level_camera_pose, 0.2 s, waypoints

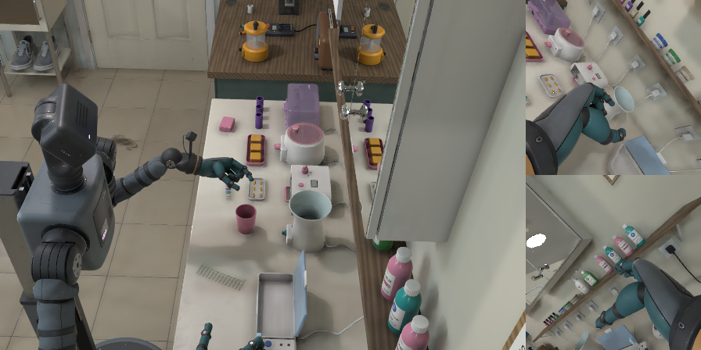R -41 999 611, 44 -2 90, 87 -23 -44, 96, tips 15 -12 123, 21 106 124, 4 106 125, -13 107 122, -28 104 102. L -36 1149 1218, 75 26 -62, -58 -20 -79, 34, tips 15 -13 124, 15 -79 125, 6 -43 74, -10 -41 65, -22 -39 59. Camera 1396, 1 68 74, 100 -2 0
R490750403544498590587477456096t500500500i500500500m500500500r500500500l500500500 L491787554575526438442480421034t500500500i500500500m500500500r500500500l500500500

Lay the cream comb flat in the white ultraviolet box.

R489750403544498590587477456096 L492794550574535442445483419037t500502500i500497500r500500501
